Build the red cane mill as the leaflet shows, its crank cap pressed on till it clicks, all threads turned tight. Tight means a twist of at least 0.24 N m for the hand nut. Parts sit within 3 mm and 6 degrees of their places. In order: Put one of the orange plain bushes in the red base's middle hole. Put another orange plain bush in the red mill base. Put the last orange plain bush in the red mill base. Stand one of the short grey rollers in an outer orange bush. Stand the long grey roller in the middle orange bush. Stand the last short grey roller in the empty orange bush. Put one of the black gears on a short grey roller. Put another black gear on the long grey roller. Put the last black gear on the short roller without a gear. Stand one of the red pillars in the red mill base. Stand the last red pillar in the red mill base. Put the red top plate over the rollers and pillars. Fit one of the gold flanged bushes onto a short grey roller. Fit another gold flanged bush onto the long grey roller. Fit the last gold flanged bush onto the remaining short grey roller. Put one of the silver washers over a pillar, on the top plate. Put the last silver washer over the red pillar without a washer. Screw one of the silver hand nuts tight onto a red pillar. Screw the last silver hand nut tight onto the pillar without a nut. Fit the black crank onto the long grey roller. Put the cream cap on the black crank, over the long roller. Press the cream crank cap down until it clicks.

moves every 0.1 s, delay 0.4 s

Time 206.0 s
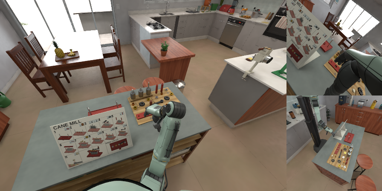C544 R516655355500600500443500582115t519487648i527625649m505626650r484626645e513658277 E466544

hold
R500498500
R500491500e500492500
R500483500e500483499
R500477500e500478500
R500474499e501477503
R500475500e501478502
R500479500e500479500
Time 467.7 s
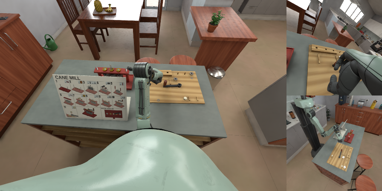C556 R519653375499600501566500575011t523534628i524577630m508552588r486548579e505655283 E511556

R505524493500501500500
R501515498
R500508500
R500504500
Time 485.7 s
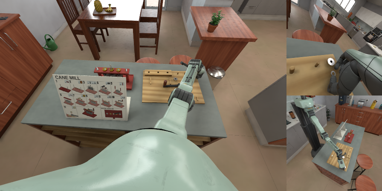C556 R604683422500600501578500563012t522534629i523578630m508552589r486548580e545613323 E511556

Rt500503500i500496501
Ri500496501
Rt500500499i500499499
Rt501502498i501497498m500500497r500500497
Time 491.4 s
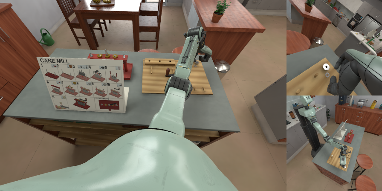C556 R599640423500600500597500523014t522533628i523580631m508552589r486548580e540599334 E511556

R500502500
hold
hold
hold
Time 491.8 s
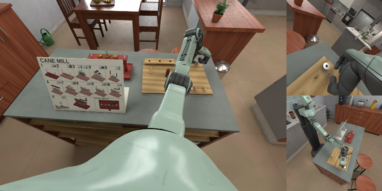C556 R599643423500600500599500517014t522533628i523580631m508552589r486548580e540598334 E511556

R502501501
R504503502
R505507503
R504511503
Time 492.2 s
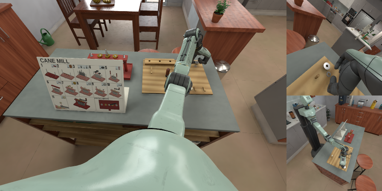C556 R599644423500600500599500517014t522533628i523580631m508552589r486548580e539598334 E511556

R502514502
R501516500
R500514500
R500512500
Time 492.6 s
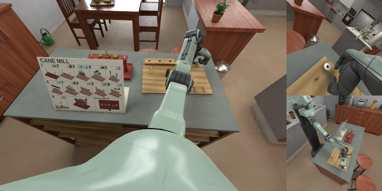C556 R601647424500600500599500517015t522533628i523580631m508552589r486548580e541595335 E511556

hold
R499502500
hold
hold
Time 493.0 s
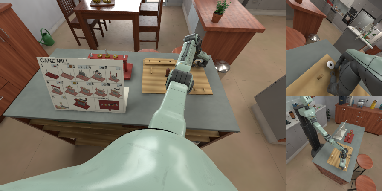C556 R601653425501600500599500517014t522533628i523580630m508552589r486548580e541595335 E511556

Rt500503500i500497500
Rt500505500i500495500
hold
Ri500496501
Ri500496501
Rt500501500i500496500
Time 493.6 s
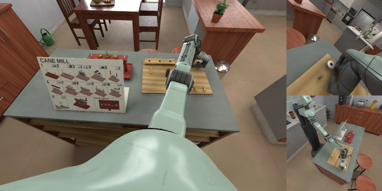C556 R601653425501600500599499517012t522534628i523579630m508552589r486548580e541595335 E511556

Rt500502500i500495500
Rt500503500i500495500
Rt500503500i500496501
Rt500500499i500499499r500500499
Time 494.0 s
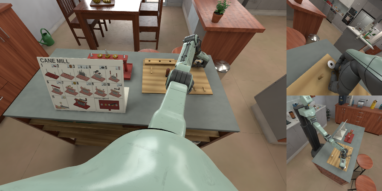C556 R601653425501600500599499517006t522538628i524573630m508552589r486548580e541595335 E511556

Rt501503498i501498498m500500497r500500497
Rm500500496r500500496
Rt501504498i501496499m500500496r500500496
Rt500504499i500496499m500500496r500500497
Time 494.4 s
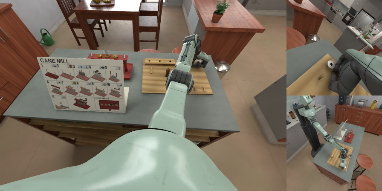C556 R601653425501600500599499517004t522539629i524570631m508552589r486548580e541595335 E511556

Rm500500496r500500497
Rm500500496r500500497
Rm500500496r500501497
R500500499
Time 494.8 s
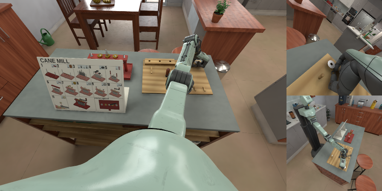C556 R601653425501600500599499517004t523539628i525571630m508552585r487548575e541595335 E511556

R500497499m500501498r500501498
R500493500
R500490500t500503498i500498499m500501500r500501499
R500489500t500503499m500500502r500500501
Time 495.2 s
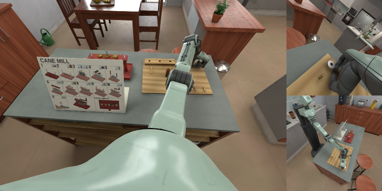C556 R601653425501600500599500517004t522539629i524571630m508552580r486549572e541595335 E511556

R500491500r500500502
R499492500m500500502
R497493500500499500500m500500502
R492492499500498500500
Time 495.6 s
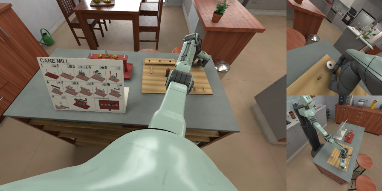C556 R601650424500600500599500517004t522539629i524571630m508553578r486550570e541595335 E511556

R485490499500497500500
R478489498500493500500
R472487497500489500500
R468486496500485501500r500500501
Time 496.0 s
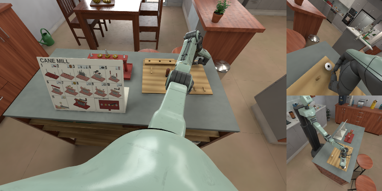C556 R600647424500600500598500518004t522539629i524571630m508553581r486550572e540597334 E511556

R465485496499483501500i501496499
R463486496499482500500t501504498m500500499r500500499
R462486497500482500500i501496498m500500498
R461486497500482501500m500500497r500501498
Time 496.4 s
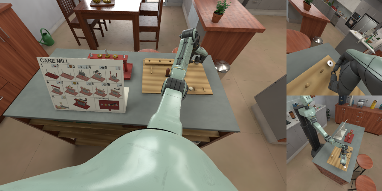C556 R591642423501600500596499528004t522539629i524571630m508553582r486550572e536606331 E511556

R461486496499481501500t500505498r500501498
R461487496499481500500
R462487497500482500500
R461487497500482501500
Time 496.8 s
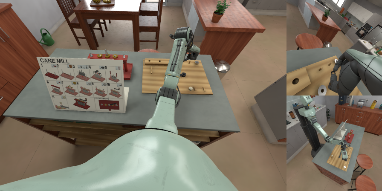C556 R573635421501600501583499555004t522539629i525570631m508553580r486550571e528618326 E511556

R461487497499481501500
R461487496499481501500
R460488496499482501500
R460488497500482501500
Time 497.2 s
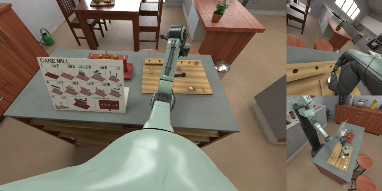C556 R558629419501600501567499574004t522539629i525570631m508553579r486551570e524622325 E511556

R460488497500481501500
R461488496499482501500
R461488497499482501500
R461488497500481501500
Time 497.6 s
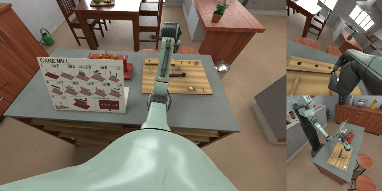C556 R538623417501600500541499591004t522539629i525570631m508553579r486551570e519624324 E511556

R460489497500481501500
R461490496500482501500
R461490496500482501500
R460490496500482500500
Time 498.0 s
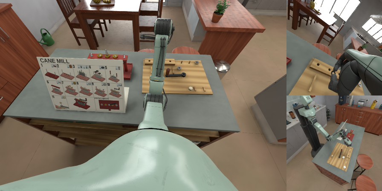C556 R523618415501600500517500599004t522539629i525570631m508553579r486551570e515623325 E511556

R460491497500482500500
R460492497499482501500t500503499
R460493496499482501500i500497499m500500501r500499501
R461494496500483501500m500500502r500499502
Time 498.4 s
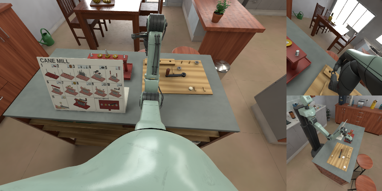C556 R503613413500600501485499599004t522539629i525570631m508553579r486551570e509621327 E511556

R463497496500487501500
R468501497500491501500
R476506498500495501500m500500501r500500501
R485509498500498500500
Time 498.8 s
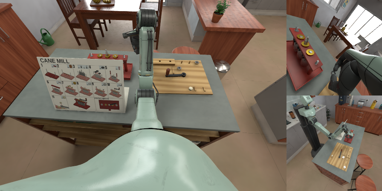C556 R485610411501600500458500591004t522539629i524570631m508553579r486550570e503617330 E511556

R493509499m500500501
R498507500m500500501
R500504500500500501500
R501502500
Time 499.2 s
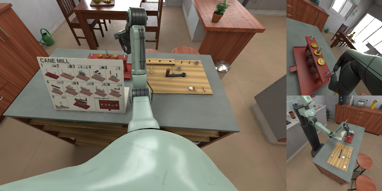C556 R473611410500600500447500585004t522539629i524570631m508553581r486550572e499618329 E511556

R501501500
R500501500
hold
hold
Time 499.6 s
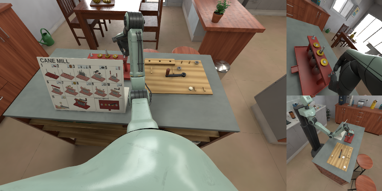C556 R471614409500600500447499585004t522539629i524570631m508553582r486550572e498620328 E511556

R499501500
R498501500
R498502500
R499503500
R500503500
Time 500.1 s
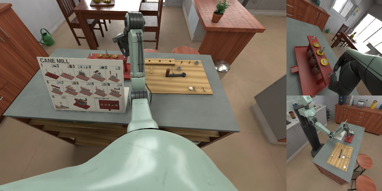C556 R471614409499600500447499585004t522539629i524570631m508553582r486550572e498620328 E511556

hold
R500501500
hold
hold
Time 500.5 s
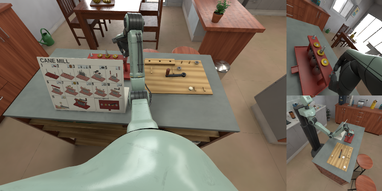C556 R470615409499600500447499585004t522539629i524570631m508553582r486550572e497620327 E511556

R500500499
R500500500
hold
hold
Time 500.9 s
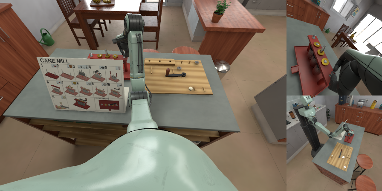C556 R470616409499600500447499585004t522539629i524570631m508553582r486550572e497621327 E511556

R500500500
R500501500
R500502500
hold
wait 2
